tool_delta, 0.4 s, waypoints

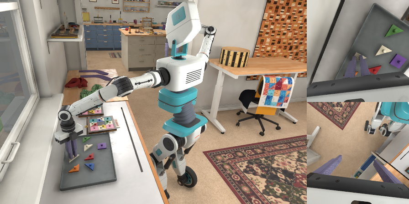R 181 406 1807, 0 100 0, -70 0 -72, 128. L -395 758 860, 0 100 0, 60 0 80, 15. Base. Camera 786, 2 44 90, 100 -5 0

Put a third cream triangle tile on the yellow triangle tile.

R501501501 L500500492500500500485 B501500500
